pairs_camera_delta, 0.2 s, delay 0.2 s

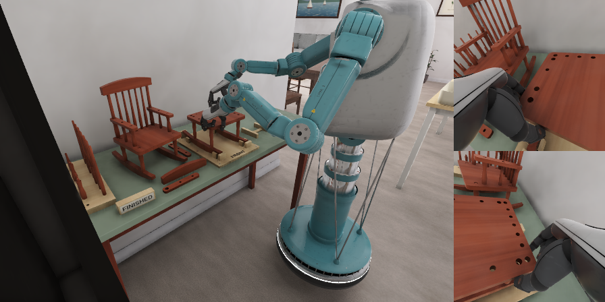R -41 -208 1176, 3 98 18, -100 2 4, 31, tips 10 15 124, 14 78 125, 6 44 72. L -55 -96 996, 2 59 81, 100 -5 2, 35, tips 10 -13 124, 14 -83 125, 7 -43 71. Base. Camera 1260, 0 -87 -49

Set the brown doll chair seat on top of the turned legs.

R: position x=+0 y=+4 z=-2 rotation rx=-0.3 ry=-0.1 rz=+0.1 grip=-15 thumb thumb_x=+6 thumb_y=+3 thumb_z=-1 index index_x=+1 index_y=-2 index_z=+0 middle middle_x=+0 middle_y=+0 middle_z=-1 | L: position x=+1 y=+0 z=+4 rotation rx=+0.6 ry=+0.2 rz=+0.2 grip=-15 thumb thumb_x=+5 thumb_y=-2 thumb_z=+0 index index_x=+2 index_y=+5 index_z=+0 middle middle_x=+0 middle_y=+0 middle_z=+2 | base forward=+0 left=+0 turn_left=+0.0
